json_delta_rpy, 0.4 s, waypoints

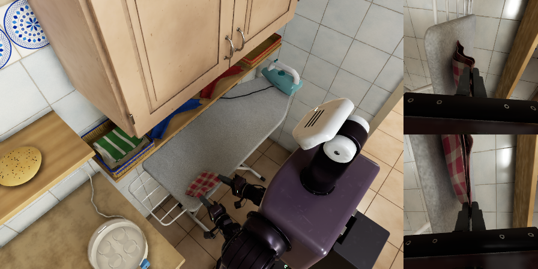R 403 -98 936, 97 14 -20, 20 0 98, 4. L 395 38 937, 97 -17 -20, 20 0 98, 4. Base. Camera 41 399 2140, 40 -42 -81, -74 -68 -2

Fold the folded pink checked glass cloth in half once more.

{"right": {"position": {"x": 29.5, "y": -0.2, "z": 42.5}, "rotation": {"roll": 0.1, "pitch": 10.5, "yaw": 0.0}, "grip": 0.00}, "left": {"position": {"x": 31.0, "y": 0.2, "z": 42.3}, "rotation": {"roll": -0.3, "pitch": 10.3, "yaw": 0.0}, "grip": 0.00}, "base": {"forward": 0.0, "left": 0.1, "turn_left": 0.0}}
